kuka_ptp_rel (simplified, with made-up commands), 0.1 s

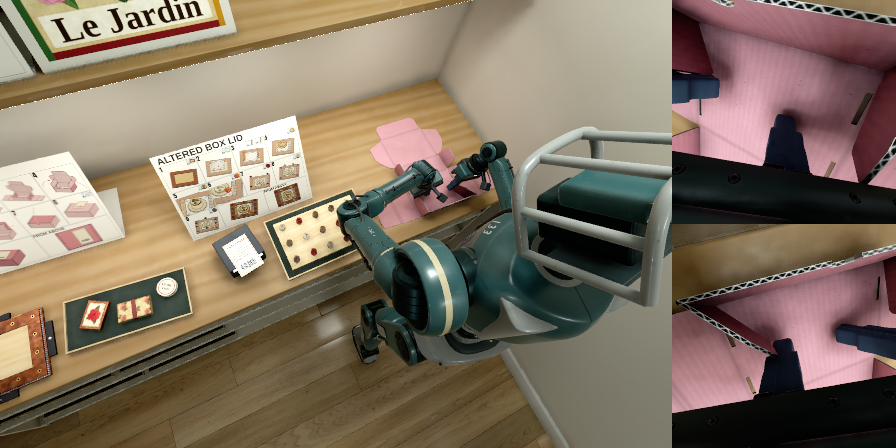R joints 14 9 -5 95 27 -107 2, 432 -189 35, -1 28 -96, -16 95 28, 0. L joints 51 9 -82 76 59 -58 75, 436 -99 16, 7 -42 -91, -15 89 -42, 0. Torso joints 474. Base. Camera -33 469 1063, 36 -18 -91, -25 -96 9

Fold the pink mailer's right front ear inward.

R: PTP_REL {A1 -1.06, A2 0.18, A3 0.64, A4 3.92, A5 -0.75, A6 0.68, A7 0.51}
R: GRIP(15.0)
L: PTP_REL {A1 1.54, A2 1.09, A3 0.70, A4 3.25, A5 0.37, A6 -2.95, A7 1.70}
L: GRIP(15.0)
